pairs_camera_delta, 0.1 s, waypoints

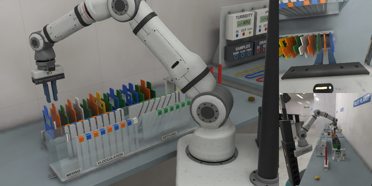R -336 21 1245, 7 94 34, -84 24 -49, 16. Base. Camera 1422, -7 -94 -35

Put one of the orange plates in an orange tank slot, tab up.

position x=+3 y=+24 z=+9 rotation rx=-0.2 ry=-0.6 rz=-0.3 | base forward=+1 left=+0 turn_left=+0.0
